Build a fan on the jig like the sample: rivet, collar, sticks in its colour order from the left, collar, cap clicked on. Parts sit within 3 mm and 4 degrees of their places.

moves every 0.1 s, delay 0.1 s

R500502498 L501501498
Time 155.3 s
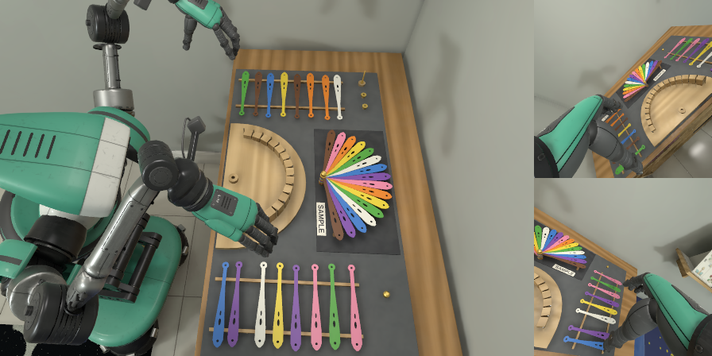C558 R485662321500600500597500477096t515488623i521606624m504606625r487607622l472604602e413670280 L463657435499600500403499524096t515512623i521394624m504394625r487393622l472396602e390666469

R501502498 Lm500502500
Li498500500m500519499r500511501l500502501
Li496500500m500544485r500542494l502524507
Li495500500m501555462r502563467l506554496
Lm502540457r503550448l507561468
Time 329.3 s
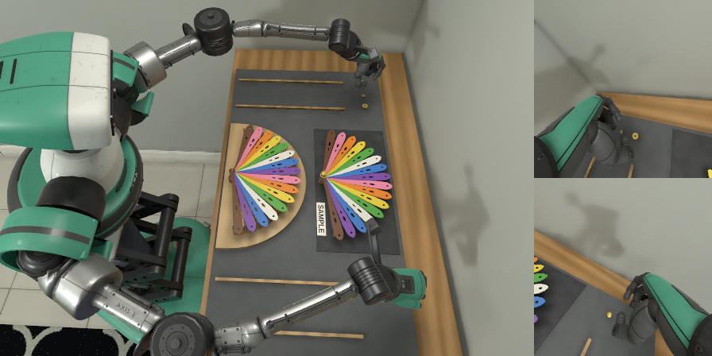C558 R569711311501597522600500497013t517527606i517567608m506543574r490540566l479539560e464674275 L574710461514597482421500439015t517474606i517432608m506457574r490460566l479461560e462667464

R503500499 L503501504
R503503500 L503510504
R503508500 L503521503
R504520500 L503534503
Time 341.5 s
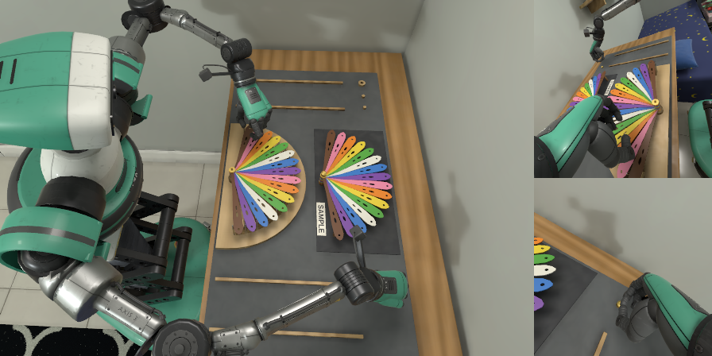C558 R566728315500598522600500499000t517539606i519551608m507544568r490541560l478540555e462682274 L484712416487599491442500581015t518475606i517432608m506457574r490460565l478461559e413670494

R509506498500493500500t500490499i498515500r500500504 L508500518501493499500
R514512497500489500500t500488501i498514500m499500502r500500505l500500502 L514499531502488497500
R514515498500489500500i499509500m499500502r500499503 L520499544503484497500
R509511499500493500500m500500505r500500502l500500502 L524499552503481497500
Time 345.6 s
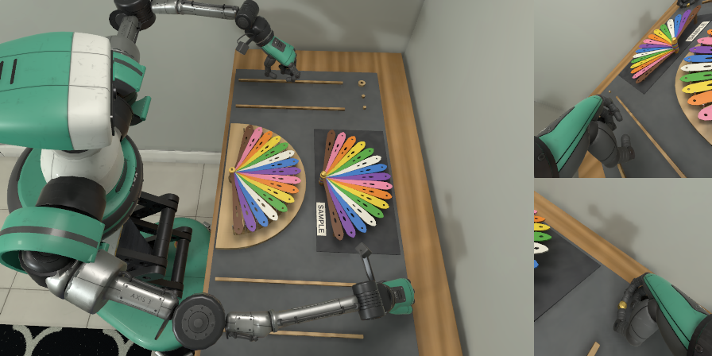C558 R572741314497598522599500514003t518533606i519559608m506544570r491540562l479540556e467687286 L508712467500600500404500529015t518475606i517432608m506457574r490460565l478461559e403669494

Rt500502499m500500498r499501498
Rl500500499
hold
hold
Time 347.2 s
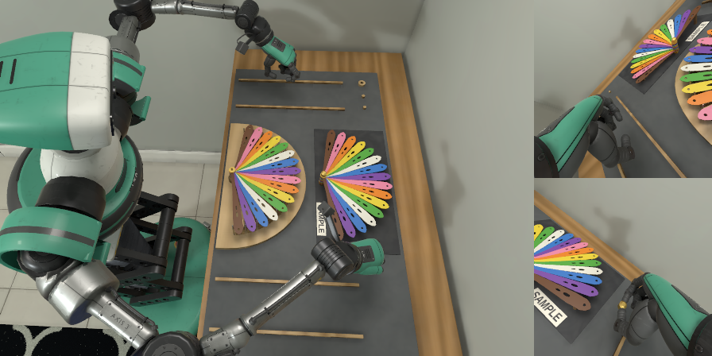C558 R547718334496598522598499522003t518533606i518559608m506544568r490541560l478540554e457681266 L508712467500600500404500529015t518475606i517432608m506457574r490460565l478461559e403669494

R450500540500494501500e494499493
R449500540501495501500e497499496
R449499539501495501500e499500499
R449500539500494501500e502502503
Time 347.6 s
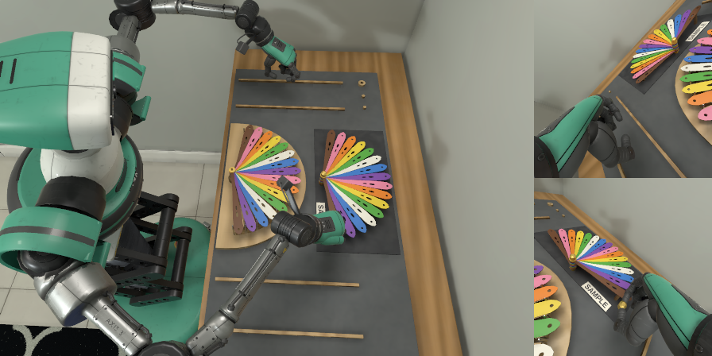C558 R526718350494597521596499529003t518533606i518559608m506544568r490541560l478540554e455681264 L508712467500600500404500529015t518475606i517432608m506457574r490460565l478461559e403669494

R450499540500494500500e505501507
R450500540500495500500e508502510
R451499539500495501500e511503514
R451499539500494501500e513503518
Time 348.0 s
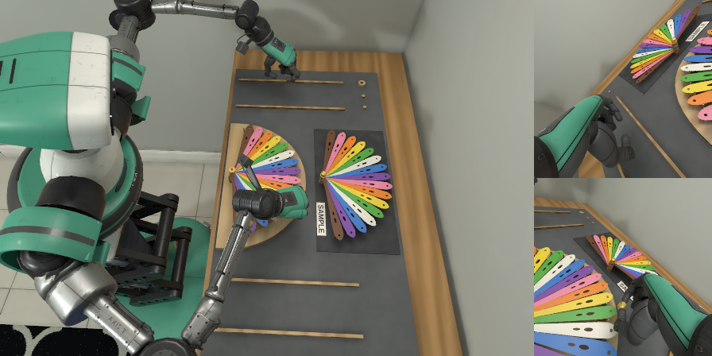C558 R506718366493598521593499536003t518533606i518559608m506544568r490541560l478540554e458682267 L508712467500600500404500529015t518475606i517432608m506457574r490460565l478461559e403669494

R451499539500494500500e514503522
R451499539500495500500e516502527
R452499538501495500500e516502530
R460500531501496501500
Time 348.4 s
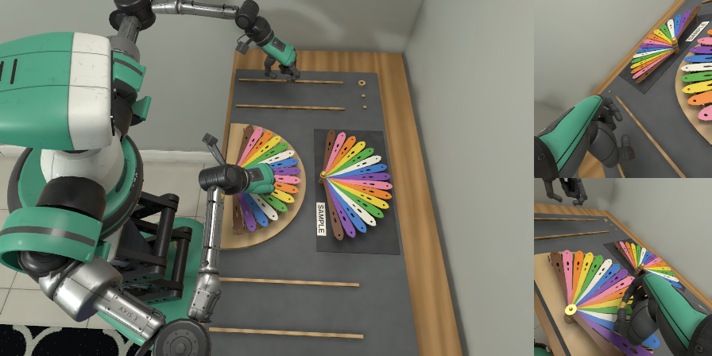C558 R486718382491598520590500543003t518533606i518559608m506544568r490541560l478540554e464683278 L508712467500600500404500529015t518475606i517432608m506457574r490460565l478461559e403669494

R471500523500497501500
R483500513500498500500
R493499506
hold
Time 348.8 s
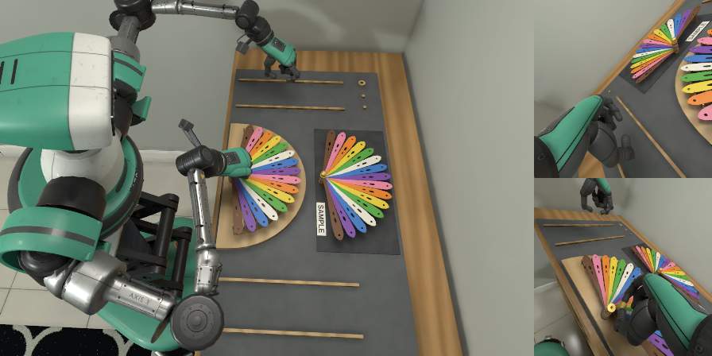C558 R475718391490597520588500547003t518533606i518559608m506544568r490541560l478540554e467683284 L508712467500600500404500529015t518475606i517432608m506457574r490460565l478461559e403669494

R500499500
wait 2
R500501501
R500502502
R499503504
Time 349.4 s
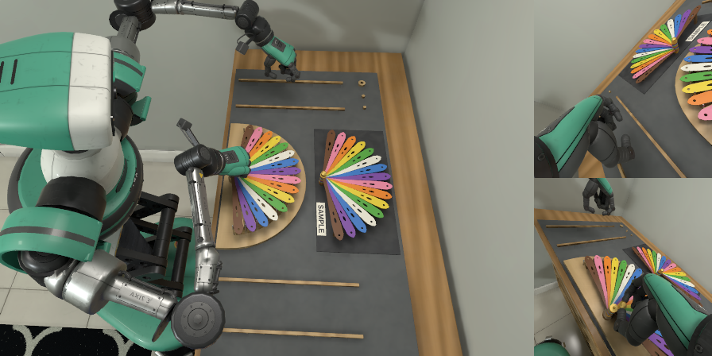C558 R475719391490597520588500547003t518533606i518559608m506544568r490541560l478540554e467684285 L508712467500600500404500529015t518475606i517432608m506457574r490460565l478461559e403669494

R498505505
R498506505
R499507503
R500505501t500501500i501496498
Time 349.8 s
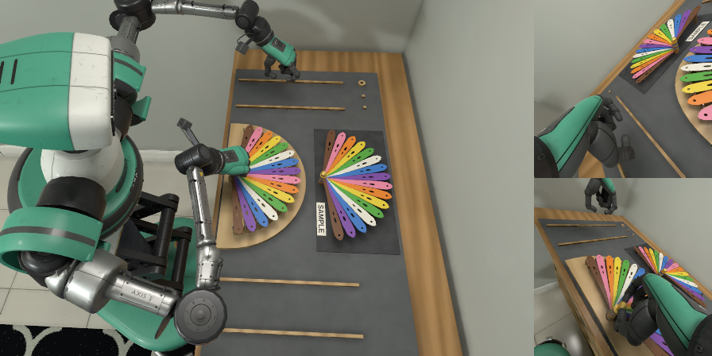C558 R474721393490597520588500547003t518533606i518559608m506544568r490541560l478540554e468685287 L508712467500600500404500529015t518475606i517432608m506457574r490460565l478461559e403669494

R500503500
hold
hold
hold
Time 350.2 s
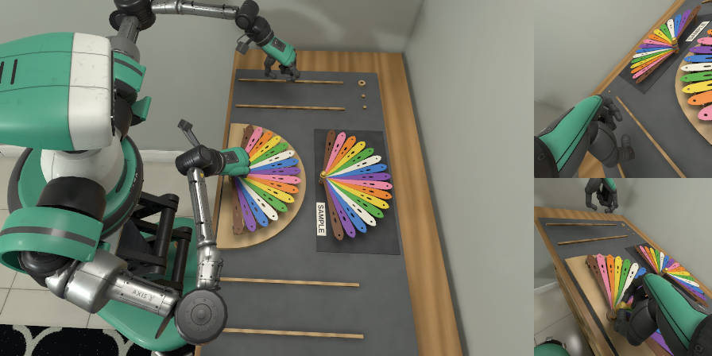C558 R474722393490597520588500547003t518533607i519558608m506544568r490541560l478540554e467685287 L508712467500600500404500529015t518475606i517432608m506457574r490460565l478461559e403669494

R499501500
hold
R500503500
R500504500
R500505500
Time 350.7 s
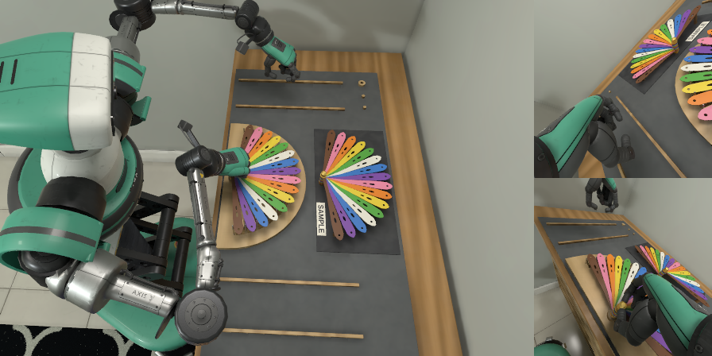C558 R474723393490597520588500547003t518533607i519558608m506544568r490541560l478540554e467686287 L508712467500600500404500529015t518475606i517432608m506457574r490460565l478461559e403669494

R500504500i500497499
R500503500t500500499i500501500
Rt500499500i500502501
Rt500498500i500503500
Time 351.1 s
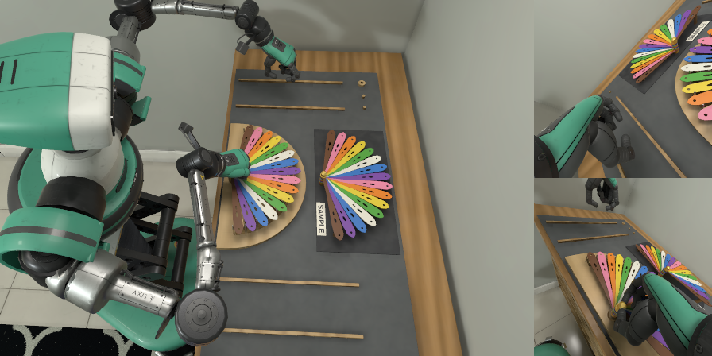C558 R474724393490597520588500547004t518532606i519558608m506544568r490541560l478540554e467687287 L508712467500600500404500529015t518475606i517432608m506457574r490460566l478461559e403669494

Rt500497500i500503500
Rt500497500i499504500
Rt500495500i499507500m500500503r500500502l500500502
Rt500497500m500500504
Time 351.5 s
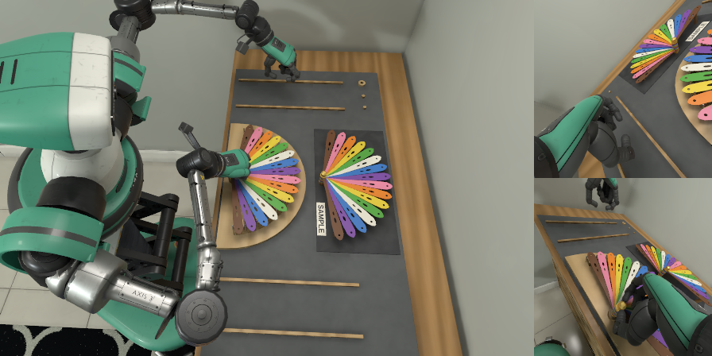C558 R474724393490597520588500547010t518528607i518563608m506544568r490541561l478540555e467687287 L508712467500600500404500529015t518475606i517432608m506457574r490460566l478461559e403669494

Rm500500505r500500503
Rl500500502
Rm500500502r500500502
Rm500500501r500500502
Rm500500501l501500501
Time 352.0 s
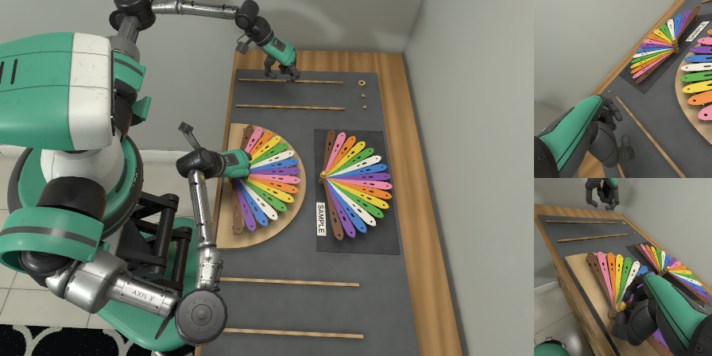C558 R474724393490597520588500547014t518527607i518567608m506544574r490541565l478540558e467687287 L508712467500600500404500529015t518475606i517432608m506457574r490460566l478461559e403669494

hold
R500498500r500499501
R500492500l500499501
R501484500500500498500
R506476501500501491500e504485503
R511472503501503484500l501500501e505482506
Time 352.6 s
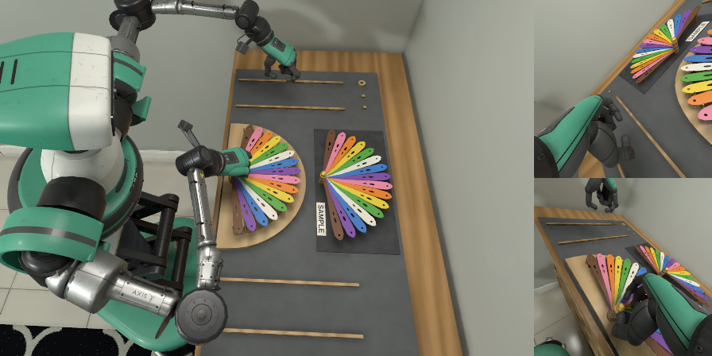C558 R475720393492598520588498547014t518527607i518567608m506544574r490540566l478539559e468684287 L508712467500600500404500529015t518475606i517432608m506457574r490460566l478461559e403669494

R516479504502504476500e504486508
R519490505503504471500e503494508
R519499505503502472500e502500508
R516504505502501476500e502503507
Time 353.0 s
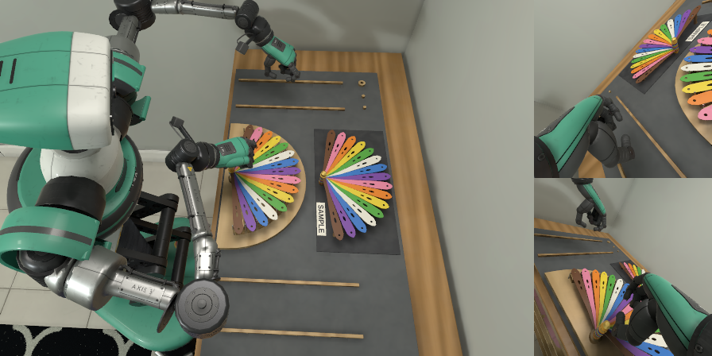C558 R483713395526594522584466542014t518527607i518567608m506544574r490540566l479539560e469680290 L508712467500600500404500529015t518475606i517432608m506457574r490460566l478461559e403669494

R510508503501501484500
R505510501501501492500
R501508500501500497500
R500504500
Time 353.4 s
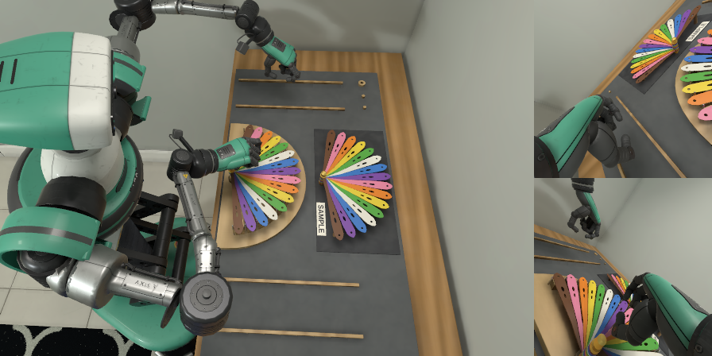C558 R487716396544587523577450540014t518527607i518567608m506544574r490540566l479539560e469682292 L508712467500600500404500529015t518475606i517432608m506457574r490460566l478461559e403669494

hold
hold
hold
Rt503502501i499503502m500500501
Rt524513503i499518509m499499515r500499505l500499501
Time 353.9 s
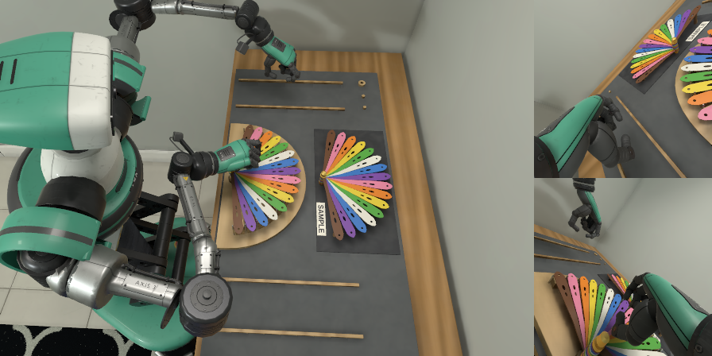C558 R487717396544586524576450541014t518527607i518568608m506544574r490540566l479539560e469683291 L508712467500600500404500529015t518475606i517432608m506457574r490460566l478461559e403669494

Rt542532496i501544508m498529546r499509535l499500516
Rt544548482i504560495m498581544r494551554l492521539
Rt523556470i510555480m499601513r493595531l482564536
Rt498548469i508527485m500575485r494588500l480577510
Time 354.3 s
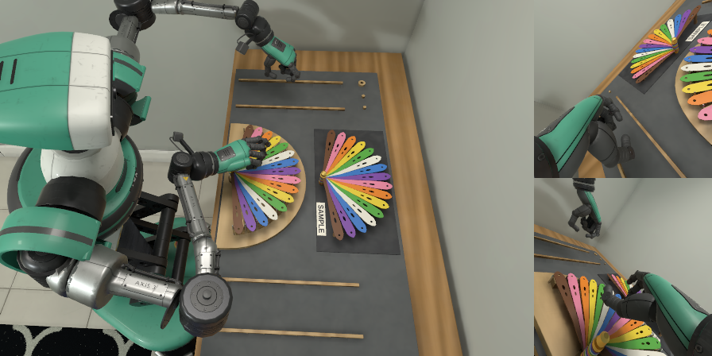C558 R487717396544586524576450541035t570574593i521631608m504617625r485589622l472562601e469683291 L508712467500600500404500529015t518475606i517432608m506457574r490460566l478461559e403669494

Ri505509492l485558487
Rt489514490i502504495m500510491l497523487
Rt493504499m500507493r500509491l502508493
R500502500l502504495
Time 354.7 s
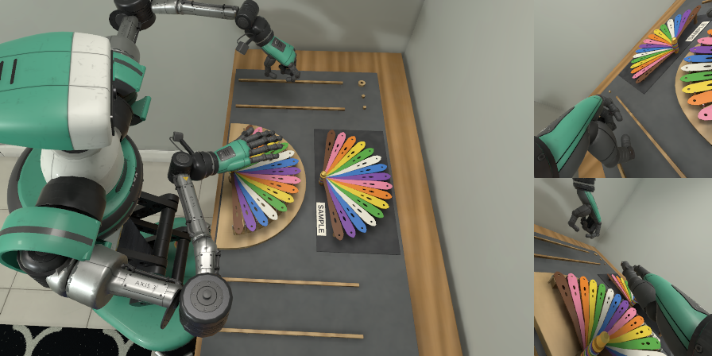C558 R487717396544586524576450541028t558604573i526642598m504651605r482640603l459619589e469683291 L508712467500600500404500529015t518475606i517432608m506457574r490460566l478461559e403669494

R500505500t498500502
R499514500i500501500l500502498
R499526500e498511501
R498534500e497514502
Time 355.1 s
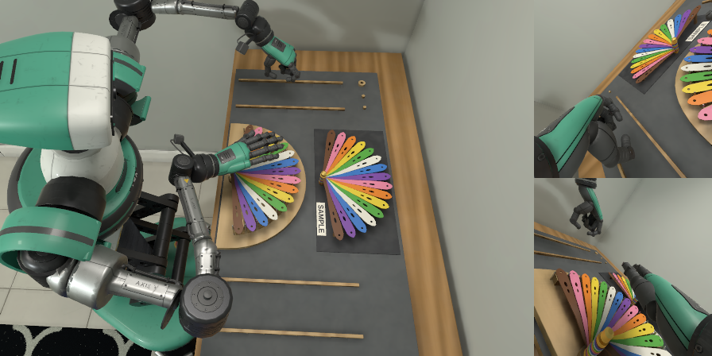C558 R487722396544586523576450541030t556604575i527644596m504653602r482644598l460623585e469685292 L508712467500600500404500529015t518475606i517432608m506457574r490460566l478461559e403669494

R498534500t501500499e497515502
R499528500
R499520500t499500500
R500513500
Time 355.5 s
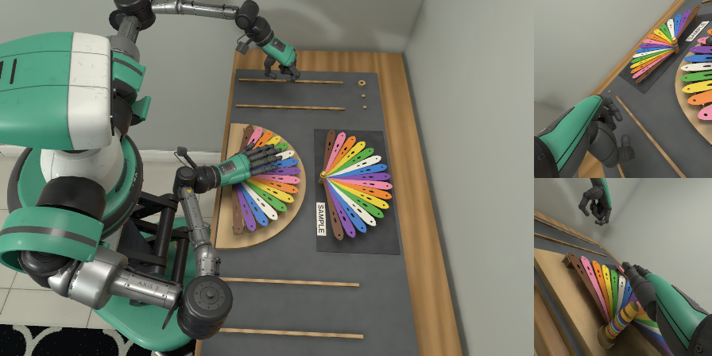C558 R487734396545586523576450541030t556604574i527644597m504653602r482644598l460623585e468691292 L508712467500600500404500529015t518475606i517432608m506457574r490460566l478461559e403669494

R500510500
R500512499t499501500
R501515499
R502517498t501500500
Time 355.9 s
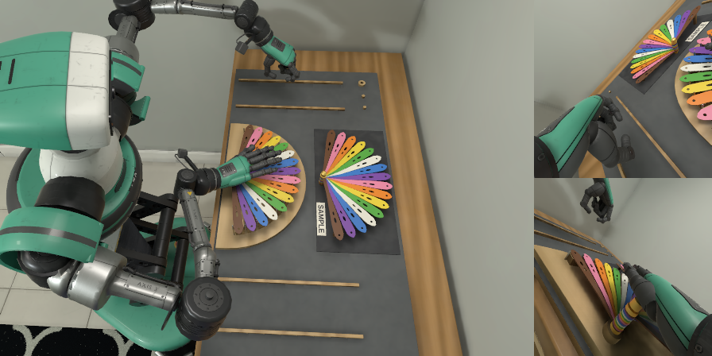C558 R487736396543587524577451541029t555604574i527644597m504654602r482644598l460623585e467692292 L507712466500600500404500529015t518475606i517432608m506457574r490460566l478461559e403669494

R503514499
Rt501500500
Rt498501500
R501506501t498501500
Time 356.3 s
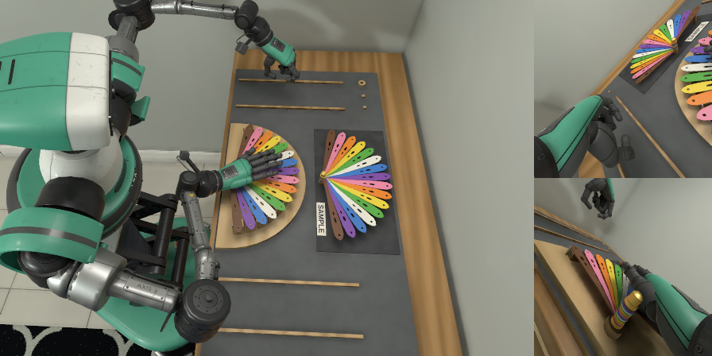C558 R488739395542588524578452540031t560602574i527644597m504654602r482644598l460623585e467693291 L508712466500600500404500529015t518475606i517432608m506457574r490460566l478461559e403669494

R498497502t495502500e502497505
R497491502t494502500
R497485502
R499477501
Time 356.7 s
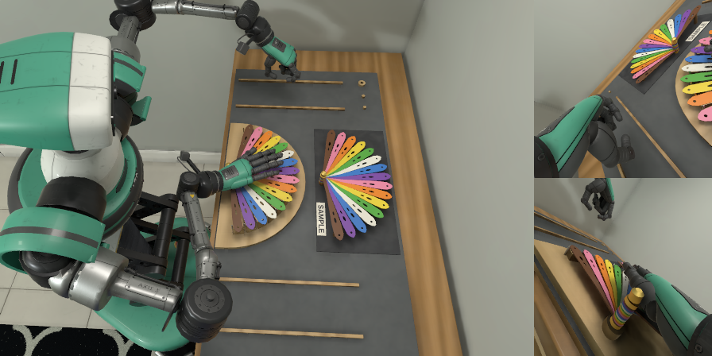C558 R487736396543587524577450541029t554604574i527644597m504654602r482644598l460623585e467691292 L508712467500600500404500529015t518475606i517432608m506457574r490460566l478461559e403669494

R500470500t501500500e504485501
R500465499e505481500
R500464499e504482499
R500471500e503487499
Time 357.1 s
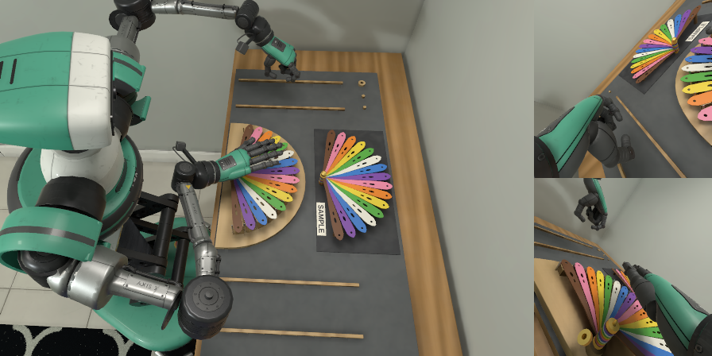C558 R487723396544586524576450541030t556604574i527644597m504654602r482644598l460623585e469685291 L508712467500600500404500529015t518475606i517432608m506457574r490460566l478461559e403669494

R500483500
R500493500t501500500
hold
Rt499500500
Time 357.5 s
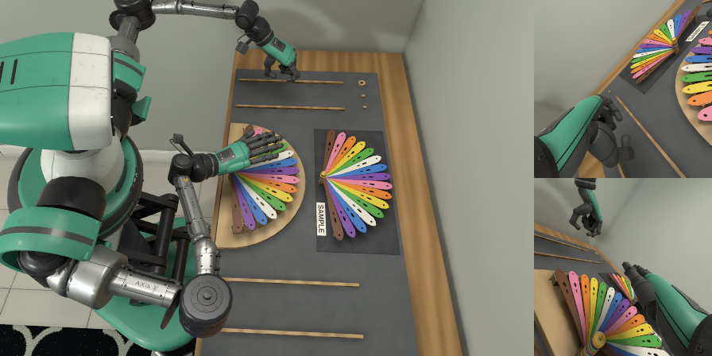C558 R487718396544586524576450541030t557604574i527644597m504654602r482644598l460623585e469683291 L508712467500600500404500529015t518475606i517432608m506457574r490460566l478461559e403669494

Rt497501500
hold
Rt499500500
hold
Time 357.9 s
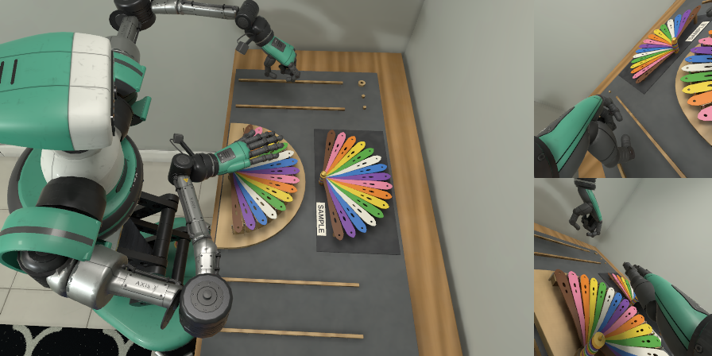C558 R487718396544586524576450541029t554605574i527644597m504654602r482644598l460623585e469683291 L508712467500600500404500529015t518475606i517432608m506457574r490460566l478461559e403669494

hold
Rt501500500
R500501500
hold
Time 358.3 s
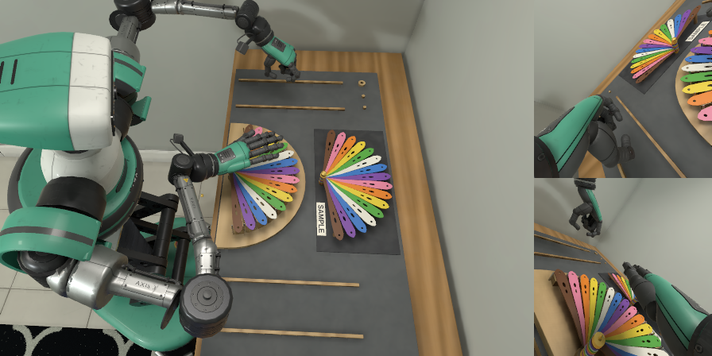C558 R487718396544586524576450541030t556604574i527644597m504654602r482644598l460623585e469683291 L508712467500600500404500529015t518475606i517432608m506457574r490460566l478461559e403669494

hold
hold
hold
hold
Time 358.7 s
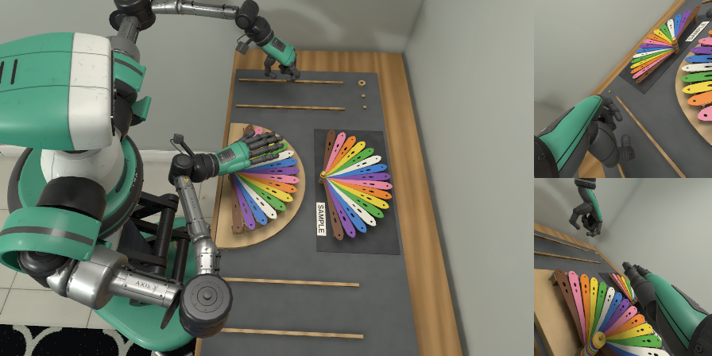C558 R487719396544586524576450541029t556604574i527644597m504654602r482644598l460623585e469683291 L508712467500600500404500529015t518475606i517432608m506457574r490460566l478461559e403669494

R500503500
R499509500
R499521500
R499530501e497513503
R498532501e497514504
